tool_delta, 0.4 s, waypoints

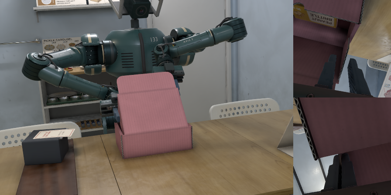R -106 289 1059, 20 15 -97, 98 -2 20, 2. L 78 242 1149, 12 63 -76, 98 4 19, 22. Base. Camera 398, -1 21 98, 100 6 0

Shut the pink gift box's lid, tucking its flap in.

R503499500501502500498 L469506477519510528500 B500500500
